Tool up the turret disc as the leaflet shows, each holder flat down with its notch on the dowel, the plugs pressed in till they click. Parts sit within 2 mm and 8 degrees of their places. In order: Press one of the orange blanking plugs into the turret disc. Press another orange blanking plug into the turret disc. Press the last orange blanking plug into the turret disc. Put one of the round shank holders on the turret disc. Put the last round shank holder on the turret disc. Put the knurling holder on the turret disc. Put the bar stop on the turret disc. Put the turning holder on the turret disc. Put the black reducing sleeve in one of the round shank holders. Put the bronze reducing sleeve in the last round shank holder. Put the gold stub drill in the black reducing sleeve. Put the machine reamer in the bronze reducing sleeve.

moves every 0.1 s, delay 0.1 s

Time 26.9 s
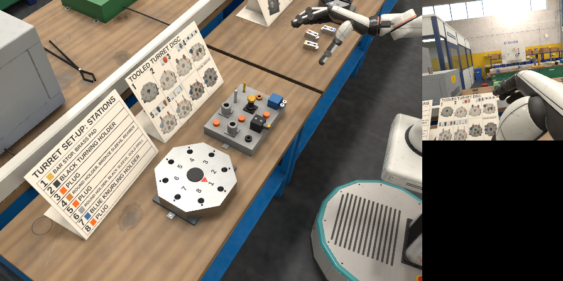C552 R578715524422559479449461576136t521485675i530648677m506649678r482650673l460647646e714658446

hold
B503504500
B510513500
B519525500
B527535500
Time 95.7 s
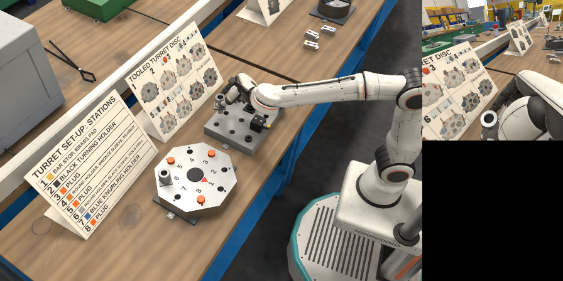C552 R504768509437576518527500596018t520539676i521593678m510564589r485561579l469559572e640703452

R494497489500481501500
R493497489500481500500
R493497489500481500500
R493498489499481501500
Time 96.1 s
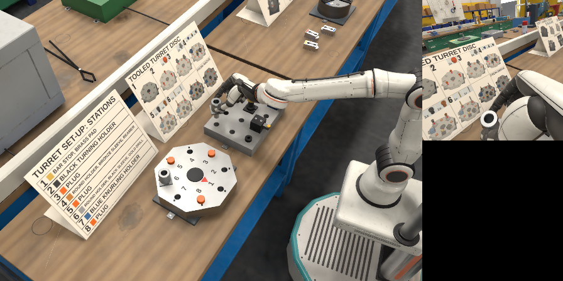C552 R500767503435576500499500600018t520539676i521593678m510564589r485561579l469559572e646702452

R493498490499482501500t506530491
R492497490500482501500
R492497490500483501500
R493497491500484501500
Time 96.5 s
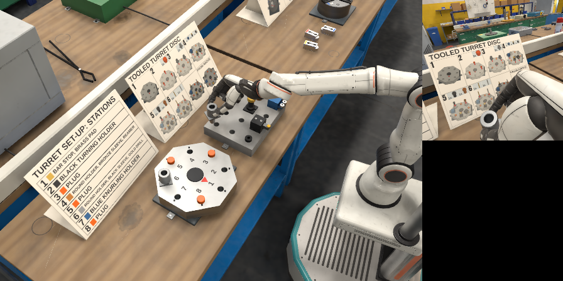C552 R496768497438576481472500596018t521539676i521593678m510564589r485561579l469559572e647702452

R493496492500485501500
R493496493499485501500
R493497493499485501500
R493498492500485501500
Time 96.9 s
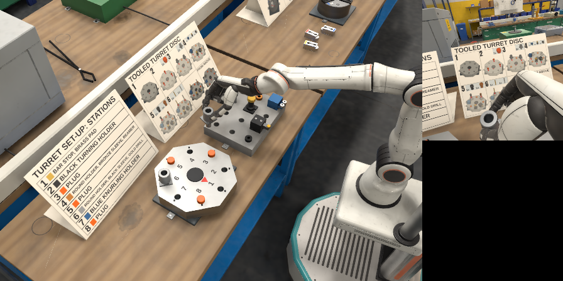C552 R492767492443576467450500587018t521539676i521592678m510564589r485561579l469559572e645702454

R492498491500485501500
R491498490499484500500
R490498489499482500500
R489497488499481501500
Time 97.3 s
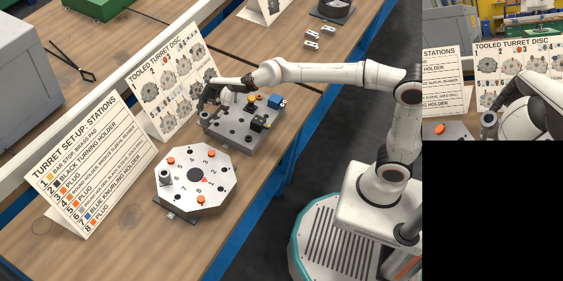C552 R489768488453576455432500573018t521539676i521592678m510564589r485561579l469559572e639703457

R489497488498481501500
R489497488498482501500
R489497488499482501500
R489498487499482501500
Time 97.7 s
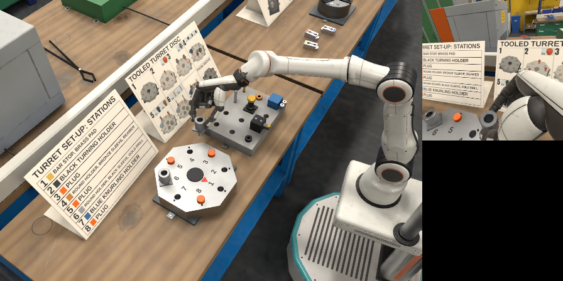C552 R484767482467576444414501551018t522539676i521593678m510564589r485561579l469559572e629707462

R489499487498482501500
R488499487498481501500
R489499487498482501500
R490500487498483500500
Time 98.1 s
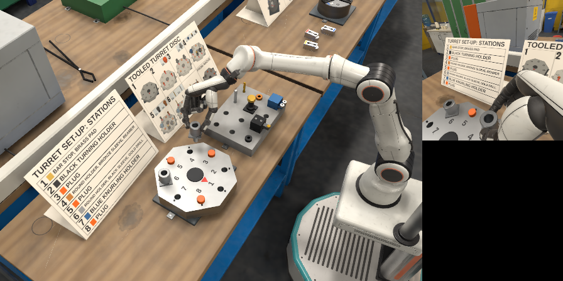C552 R480768476484576437403500525018t522539676i521593678m510564589r485561579l469559572e617713468

R491501488498484500500
R492502490499487501500
R493503492499489501500
R496506494498493500500
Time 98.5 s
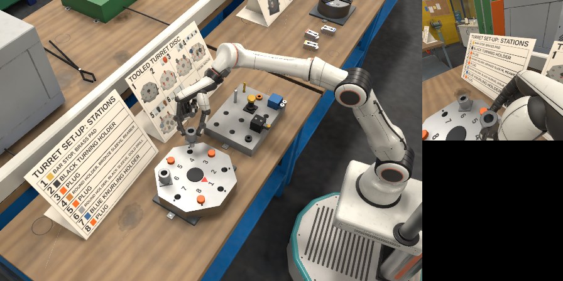C552 R476769470499576435400500502018t522539676i521592678m510564589r485561579l469559572e604722473

R498508497499496500500
R500504499499498500500
R501499500
hold
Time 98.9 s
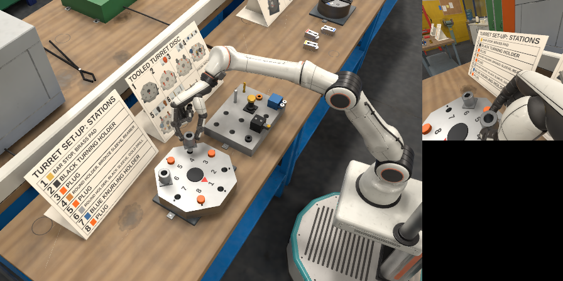C552 R475772469504575434400500494018t522539676i521592678m510564589r485561579l469559572e599726475

hold
hold
hold
R501499500500501501500
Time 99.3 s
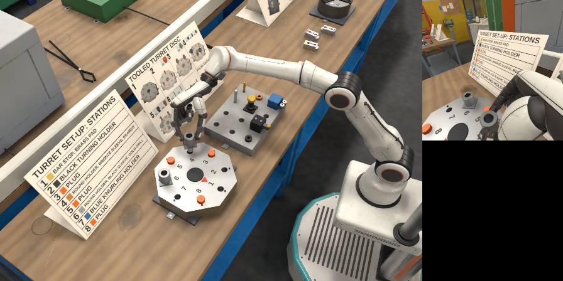C552 R475772469504575434400500494018t522539676i521592678m510564589r485561579l469559572e599726475

R500501500
R500502500500501500500
R501504501
R502504501
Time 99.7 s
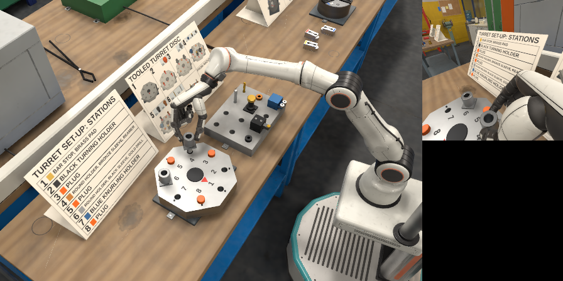C552 R474773468503575434400500495018t522539676i521592678m510564589r485561579l469559572e600726474

R502503501
R501500500
hold
hold
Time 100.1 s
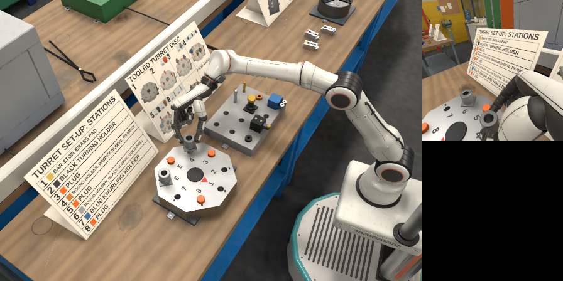C552 R474775468503575434400500495018t522539676i521592678m510564589r485561579l469559572e600726474

hold
R501502501
R501507501
R502511500
R502512500
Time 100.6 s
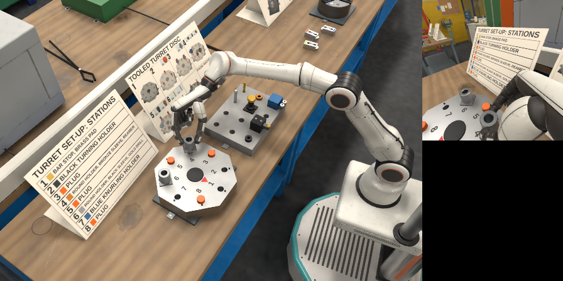C552 R474778469503575434400500495018t522539676i521592678m510564589r485561579l469559572e599726475

R501509500
R501507501
R501504500
R501504501
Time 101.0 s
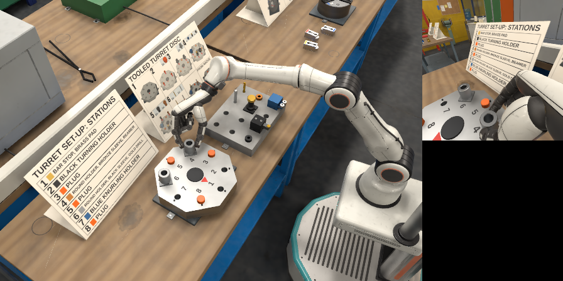C552 R474783468503575434400500495018t522539676i521592678m510564589r485561579l469559572e599726475

hold
hold
R502500500
Rt503531490
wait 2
R501500500t501516496i502484496
R501499500t500499500i500499500
Ri500501500
Rt500499500i500501500
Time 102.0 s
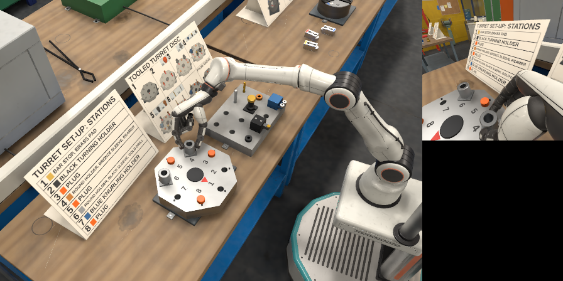C552 R474784469503575434400500495021t522537676i521594678m510564589r485561579l469559572e599727475

Rt500499500i500502500
Rt500498500i500502500
Rt500492500i500509500m500498506r500498505l501498505
Rm500497510l500498504
Ri500505500m499497511r500497509l501498508
Rt499499500m499500509r500499506l501499504
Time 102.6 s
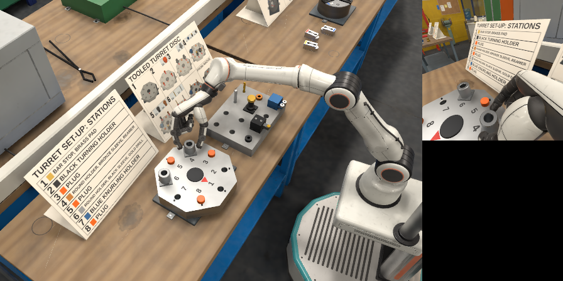C552 R474784468503575434400500495031t522530677i521603678m510562595r486559584l469557575e599727475

R501496500t499499500i500501500m499501506r500500505
R502487500t499498500i500502500m500500503r500500503l500500502
R504477502500499500500t500498500m500500502r500500503
R513473509502496501500m500500502r500500503l500500502
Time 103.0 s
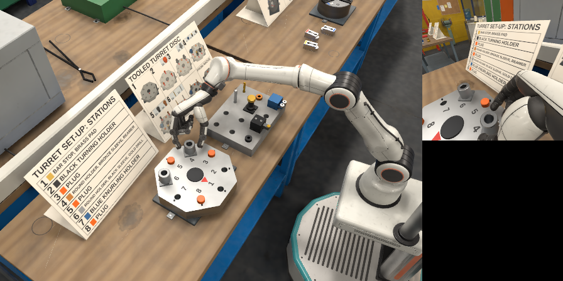C552 R474782468503575434400500495034t521528676i521605678m509562604r486558590l469556580e599726475

R523478517505493501500r500499502l501500502
R533485524507490501500r500499502l501500502
R538491528508487501500l501500502
R540496529508486501500l501499502
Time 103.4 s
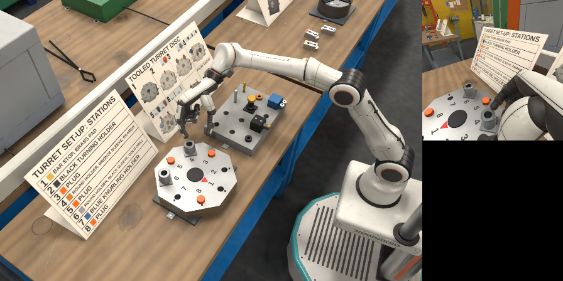C552 R484773475508579440401499486036t521527676i521606678m509561605r486557593l470556583e603724476

R541497529508486501500
R542498530508486501500
R542498530508486502500
R542499529507485502500
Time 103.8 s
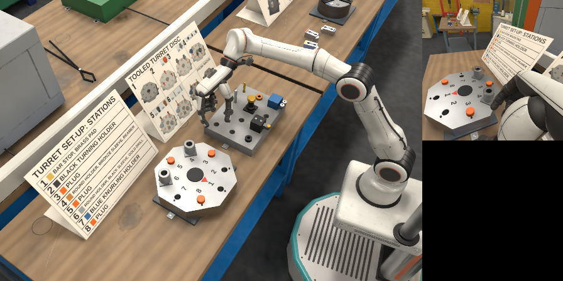C552 R501772488515586452405498467036t521527676i521606678m509561605r486557594l470555585e609720479

R543499529507485502500
R543499529507486502500
R544498530508486503500
R543498529507486504500
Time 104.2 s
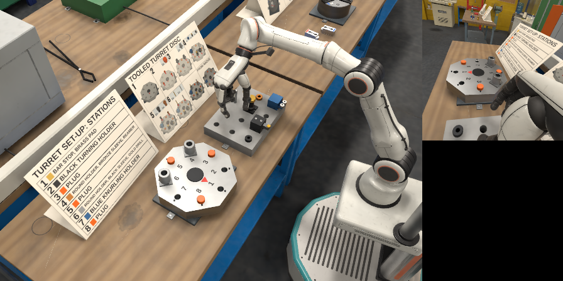C552 R520773501518592466414498449036t521527676i521606678m509561605r486557594l470555585e616717481

R543499529507486503500
R544500530507486503500
R542500528506486504500
R543502529505486504500
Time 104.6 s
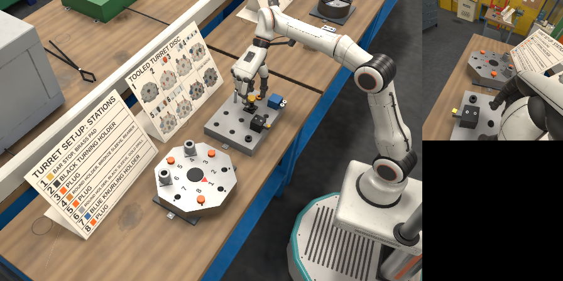C552 R538772514516597480425498433036t521527676i521606678m509561605r486557594l470555585e623714481

R541505528505487504500
R535512523504489503500
R528518518503491502500
R518522511502494501500
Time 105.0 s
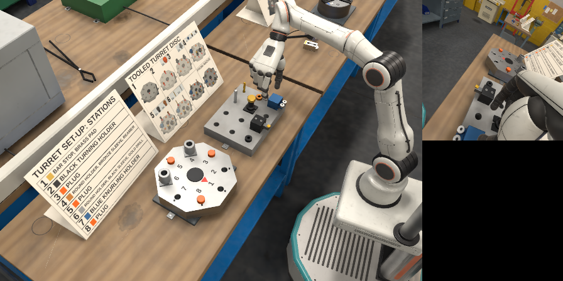C552 R554775526510599490439498421036t521527676i521606678m509561605r486557594l470555585e629712482

R509521505501497500500
R504513502
hold
hold
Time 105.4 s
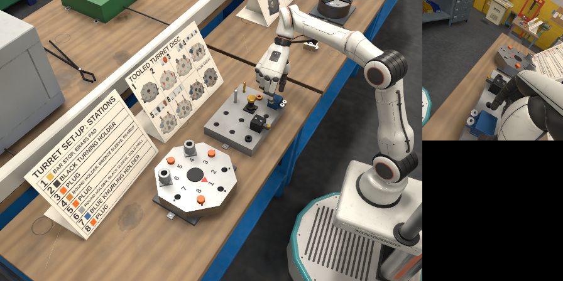C552 R559783529509599492443498418036t521527676i521606678m509561605r486557594l470555585e630712483

hold
hold
hold
R500500498
hold
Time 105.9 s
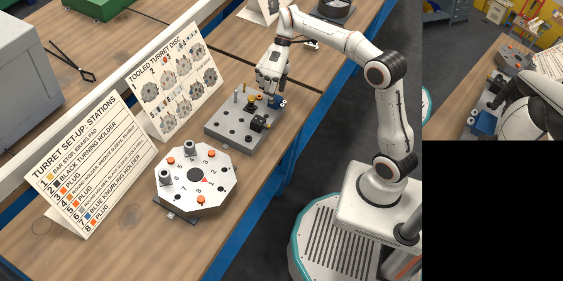C552 R559783530510599492443499418036t521527676i521606678m509561605r486557594l470555585e630712483

hold
hold
R501506500
R500513500500499500500
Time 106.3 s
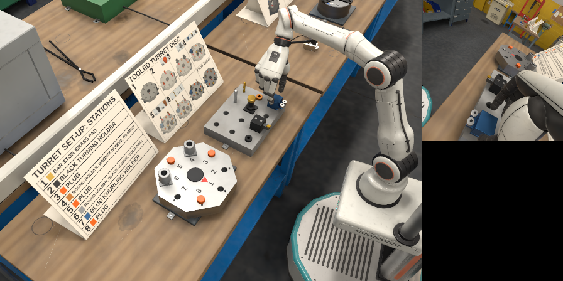C552 R559784529510599492443499418036t521527676i521606678m509561605r486557594l470555585e630712483

R500514499
R500510499
R501505499
hold
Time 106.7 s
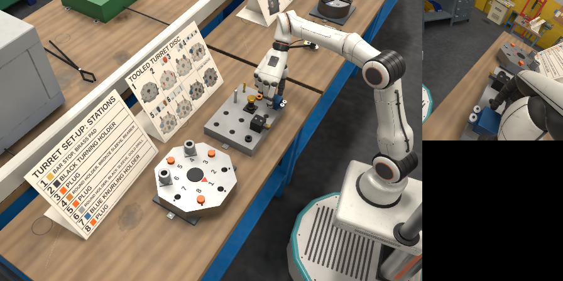C552 R559789529510599492444499417036t521527676i521606678m509561605r486557594l470555585e629713484

hold
Rt500503500i500496500
R501500500t500505500i500493500
Rt500505500
Rt500504500i500493499
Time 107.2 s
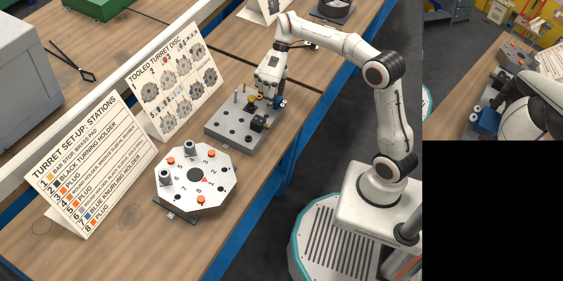C552 R559789529510599492444499417032t521529677i521603679m509561605r486557594l470555585e629713484

R501499499t500504500i500493499
Rt500504500i500498500
Rt500504500
Rt500505499i501493499m500501499r500500499l500500499
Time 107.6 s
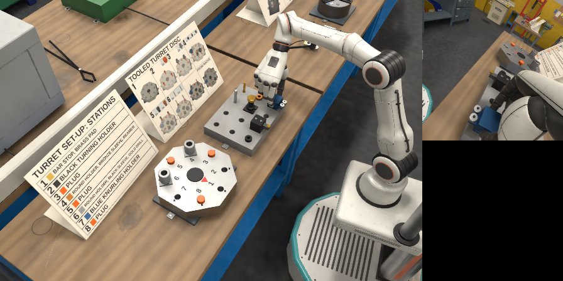C552 R559789529510599492444499417025t521534677i521599678m509561605r486557594l470555585e629713484

Rt501518496i502479495m500500496r500500496l500501497
Rt503531491i505467489m500500495l501500496
Rt503534489i505464487m500500495r500500496l501501496
Rt503535489i505464487m500500495r500500496l501501496
Rm500500496r500500496l501501496
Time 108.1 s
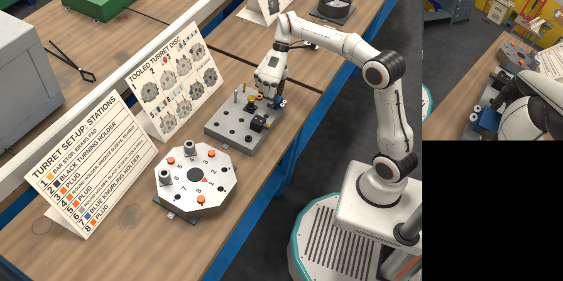C552 R559789529510599492444499417022t521536676i522597678m509562600r486557590l470556581e629713484

Ri506464488m500500496r500501496l501501497
Rm500500496r500501496l500501497
R501498500m500500496r500501496l500501497
R501492500m500500496r500501496l500501497
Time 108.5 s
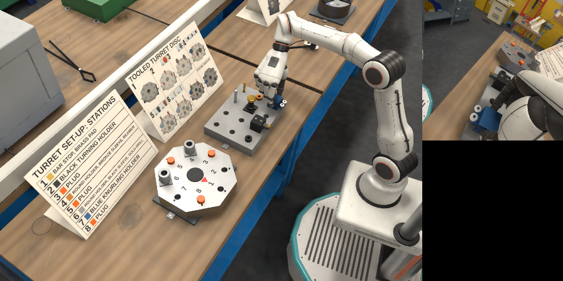C552 R559789529510599492444499417022t521536676i521596678m509562595r486557585l470557576e629713484

R501485500
R501478499m500502498r499502498l500501498
R500473499
R499467498
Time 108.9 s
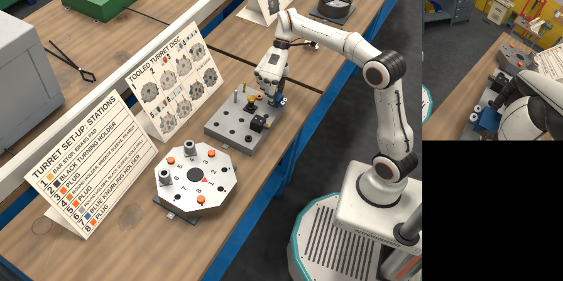C552 R559785529510599492444499417022t521536676i521596678m509562590r486558581l469559573e630712483

R497463495500502500500m500501499r500502498
R490463486500506500500
R481466476500509500500
R473476466500513500500
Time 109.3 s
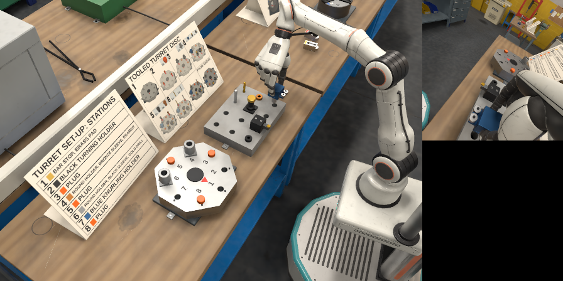C552 R557771527509599492441499420023t521536677i521596678m509564589r486561580l469559572e631711481

R469487460500516500500
R467493457500517501500
R466495457500517501500
R466496457500517502500
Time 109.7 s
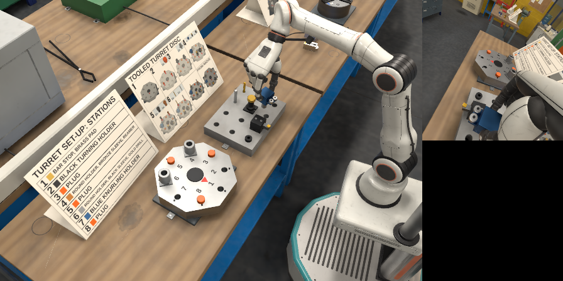C552 R543765511509599490425500434023t521536677i521596678m509564589r486561579l469559572e633707472

R466497457500518502500
R467497458501518503500
R467497458501517503500
R467496457500517503500
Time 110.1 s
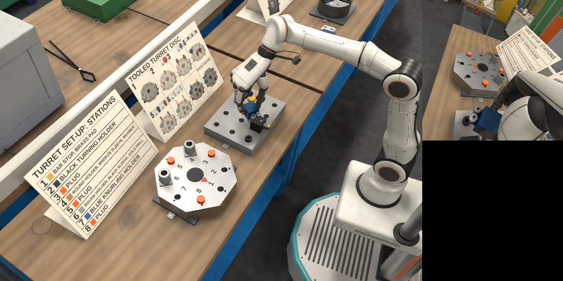C552 R528766493507599488410501456023t521536677i521596678m509564589r486561579l469559572e637705463

R466496458500518502500
R466496458500518503500
R467496458501517503500
R467496457501517503500
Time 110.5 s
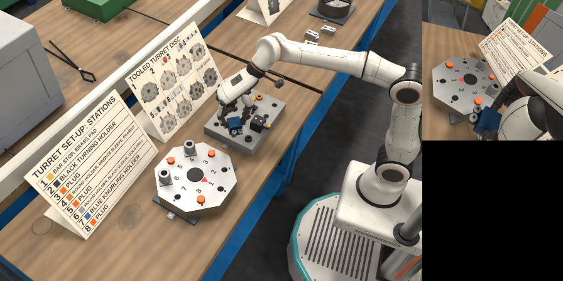C552 R513766475504599487402502481023t521536677i521596678m509564589r486561579l469559572e638704457

R467496458500517502500
R466496457500517502500
R466496458500517503500
R465496457500517503500
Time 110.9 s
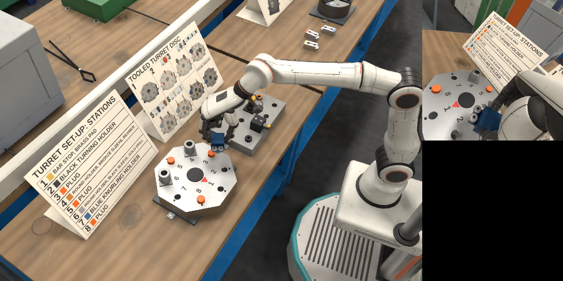C552 R498766457501599487400502506023t521536677i521596678m509564589r486561579l469559572e633705453

R466496458501517502500
R466496457501517502500
R467496457500517502500
R469497461500515501500
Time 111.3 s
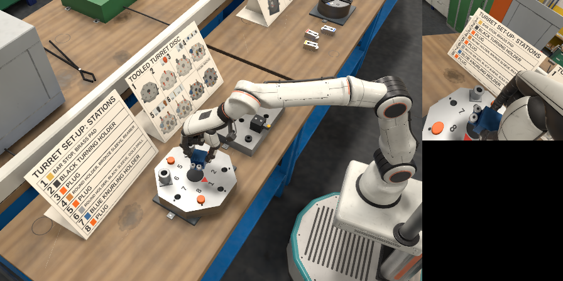C552 R482766439497599488405501532023t521536677i521596678m509564589r486561579l469559572e620709448

R471500465500514501500
R476505470501512501500
R483509477501509501500
R490512486500505501500
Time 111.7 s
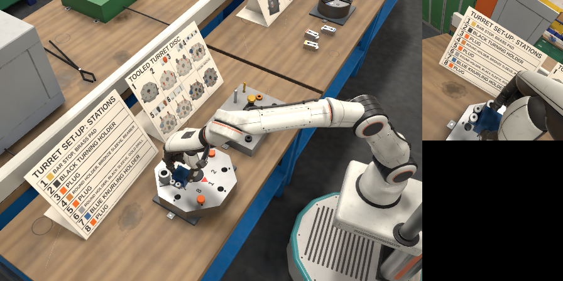C552 R469767424494599489414501552023t521536677i521596678m509564589r486561579l469559572e604719439

R496513494499502501500
R500507499
hold
R502495501500500501500
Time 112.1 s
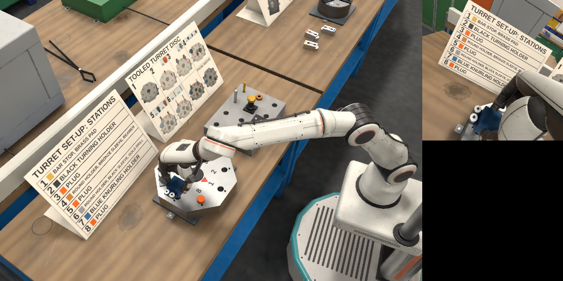C552 R466774419493599490417500556023t521536677i521596678m509564589r486561579l469559572e600722436

hold
R501497501
hold
R501498502499499501500
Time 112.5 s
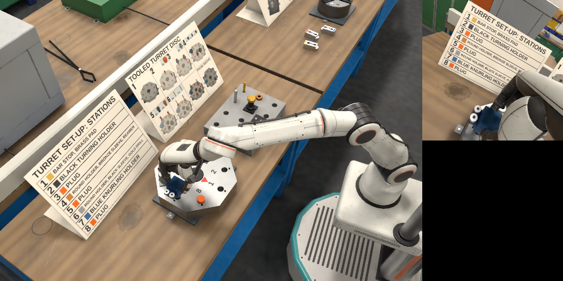C552 R466773419493599490417500556023t521536677i521596678m509564589r486561579l469559572e601722436

R501499503497499501500
R502500503
R502501501499500501500
R502501500
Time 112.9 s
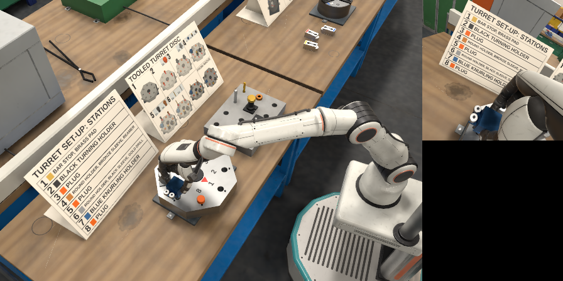C552 R465775420492599487417501555023t521536677i521596678m509564589r486561579l469559572e601721437

R502502501
R501499501
hold
hold
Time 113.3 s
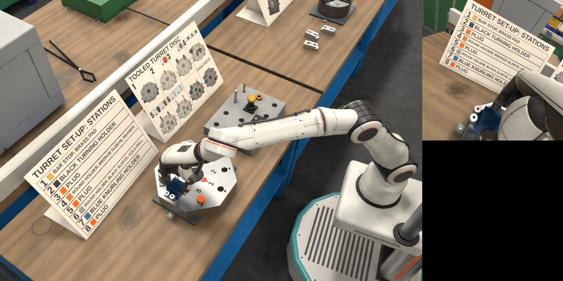C552 R465777420492599487417500555023t521536677i521596678m509564589r486561579l469559572e602721437

hold
hold
hold
R502495502
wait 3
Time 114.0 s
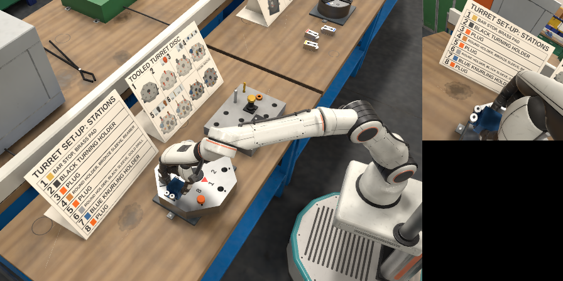C552 R465777420492599487417500555023t521536677i521596678m509564589r486561579l469559572e602721437

R502501501
R502505501
R501510501
R501510501
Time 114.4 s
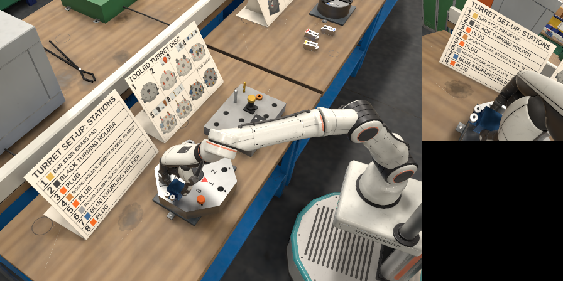C552 R465779420492599487417500555023t521536677i521596678m509564589r486561579l469559572e602721437

R502509501
R502505501
R502503501
R501502501
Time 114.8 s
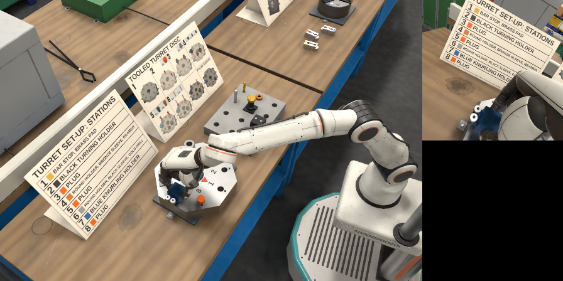C552 R466784420492599487417500555023t521536677i521596678m509564589r486561579l469559572e602720438

R501500501
hold
Rt502536488
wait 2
R502499501t501518495i503481495
R502498501t501500500i500499500
Rt500499500i500501500
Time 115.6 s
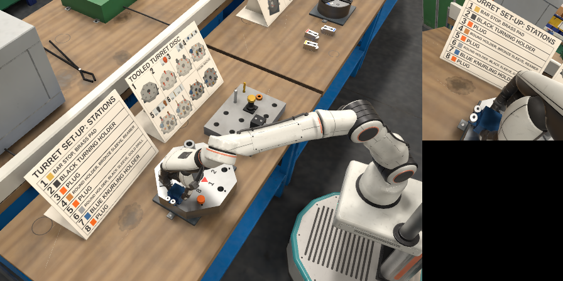C552 R465785420492599487417500555024t521535676i521596678m509564589r486561579l469559572e602720437

Rt500499500i500502500
Rt500499500i500502500
Rt500498500i500502500
Rt500493500i500507500m500498506r500498505l500498504
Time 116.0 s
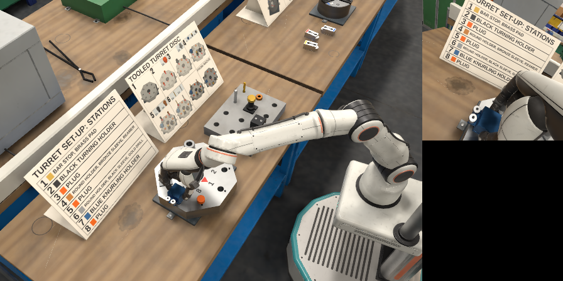C552 R466785420491599487417500555028t521532677i521599678m509564589r486561579l469559572e603720438

R501499500m500497510l500498505
Rt500496500m500497511r500496506l501498508
Rm500500509r500498507l501499506
R501497501i501500500m500501506r500499506l500500504
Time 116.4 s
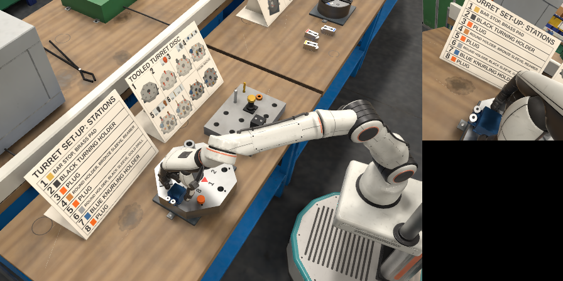C552 R465785420492599487417500556036t521526677i521606678m509561600r486557586l469556579e602721437

R502487501m500500503r500501505l500500502
R503476503500501500500m500500502r500500503l500500502
R510471513498505502500r500500503l501500502
R517474524496509503500t500504500i500497500l501499502
